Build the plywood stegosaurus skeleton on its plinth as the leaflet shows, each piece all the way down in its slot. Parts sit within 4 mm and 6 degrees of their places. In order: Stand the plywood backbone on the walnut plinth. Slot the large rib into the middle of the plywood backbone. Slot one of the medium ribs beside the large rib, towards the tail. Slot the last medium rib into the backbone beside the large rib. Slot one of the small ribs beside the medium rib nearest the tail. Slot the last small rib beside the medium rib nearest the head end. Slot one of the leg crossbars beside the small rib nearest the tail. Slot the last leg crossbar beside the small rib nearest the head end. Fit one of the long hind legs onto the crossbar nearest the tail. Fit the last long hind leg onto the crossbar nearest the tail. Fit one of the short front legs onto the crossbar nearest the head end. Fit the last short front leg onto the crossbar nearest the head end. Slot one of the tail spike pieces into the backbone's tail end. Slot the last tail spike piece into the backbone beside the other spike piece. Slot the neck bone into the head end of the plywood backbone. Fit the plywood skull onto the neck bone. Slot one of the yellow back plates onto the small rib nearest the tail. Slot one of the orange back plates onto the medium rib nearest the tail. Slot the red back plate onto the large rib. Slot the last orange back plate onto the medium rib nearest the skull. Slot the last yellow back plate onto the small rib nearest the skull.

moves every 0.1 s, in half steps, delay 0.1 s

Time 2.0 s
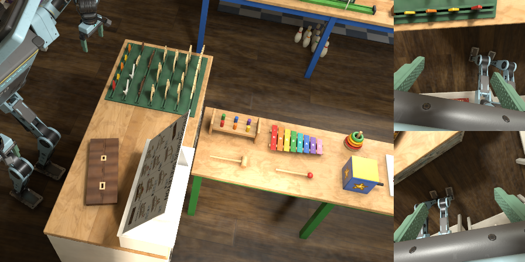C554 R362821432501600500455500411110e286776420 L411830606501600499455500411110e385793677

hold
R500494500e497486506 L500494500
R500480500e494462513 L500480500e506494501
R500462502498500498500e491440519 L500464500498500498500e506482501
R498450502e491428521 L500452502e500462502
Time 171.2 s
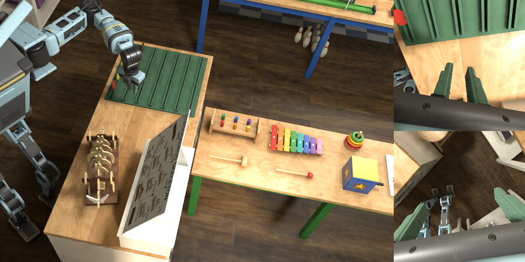C554 R346799370501600499436500423110e270741385 L459856565500600499588499453022e404795621

L493516608502480500500
L493514606502480500500
L491516606500480500500e440506519
L489516606500480500500e443510515
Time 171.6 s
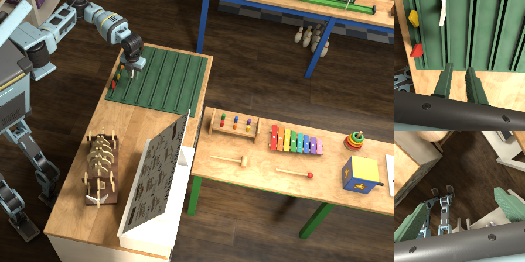C554 R346799370501600499436500423110e270741385 L458859589500600500595500467022e390795627

L488516599502480500500
L488516587502482500500
L492518566502488500500
L493520543500492500500
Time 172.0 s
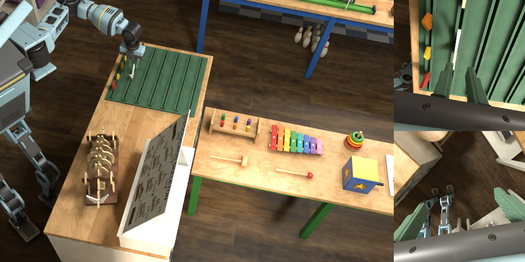C554 R346799370501600499436500423110e270742385 L455863609500600500598500481022e382796628

L497524520
L499526506e500510500
L502516500
hold
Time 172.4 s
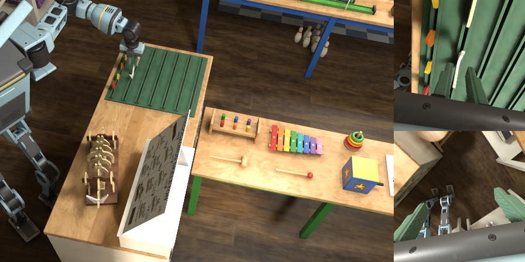C554 R346799370501600499436500423110e270741385 L455868613500600499599500483022e381797629

hold
hold
L498514500
L500528500
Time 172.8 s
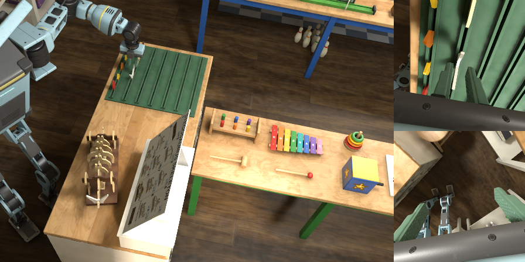C554 R346799370501600499436500423110e270741385 L455868613500600500599500483022e381797629

L500534498
L500538498
L500540500
L500538500e509512497
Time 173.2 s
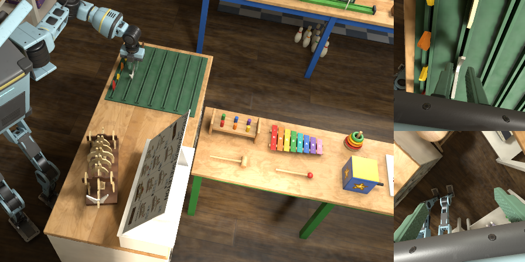C554 R346799370501600499436500423110e270741385 L455876613500600500599500483022e384798628

L500532500e509512497
L500526500e504506499
L500514500e504504499
hold
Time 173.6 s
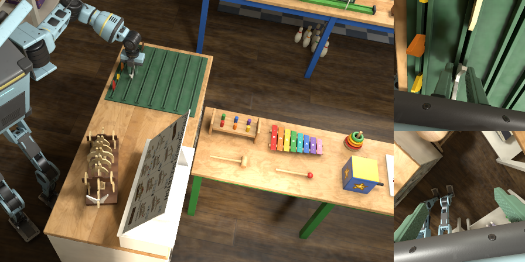C554 R346799370501600499436500423110e270741385 L455883613500600500599500483022e385800628

L500500500
L500500500500500500478
hold
hold
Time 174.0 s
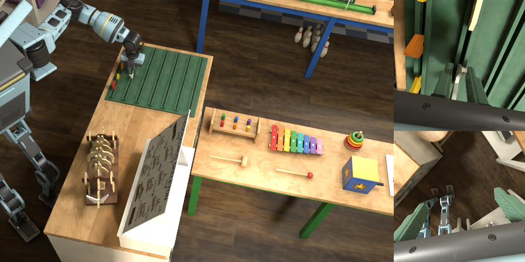C554 R346799370501600499436500423110e270742385 L455883613500600500599500483011e385800628

hold
hold
hold
L500484500
